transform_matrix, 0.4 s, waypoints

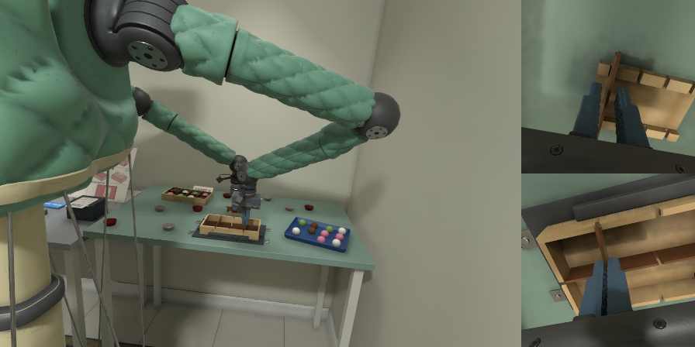R 531 -369 60, 11 1 -99, -12 99 0, 2. L 727 -274 35, -1 0 -100, 99 12 -1, 16. Base. Camera -492 -586 541, 95 16 -26, 19 -98 9
right matrix: -0.987 -0.122 0.108 0.531 -0.121 0.993 0.014 -0.369 -0.109 0.001 -0.994 0.060; gripper: 0.002
left matrix: -0.121 0.993 -0.006 0.727 0.993 0.121 0.004 -0.274 0.004 -0.006 -1.000 0.035; gripper: 0.016
base: 0.000 0.000 0.000

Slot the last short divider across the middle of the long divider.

right matrix: -0.993 -0.122 0.008 0.534 -0.122 0.993 0.003 -0.368 -0.008 0.002 -1.000 0.053; gripper: 0.000
left matrix: -0.121 0.993 -0.006 0.726 0.993 0.121 0.004 -0.274 0.004 -0.006 -1.000 0.035; gripper: 0.000
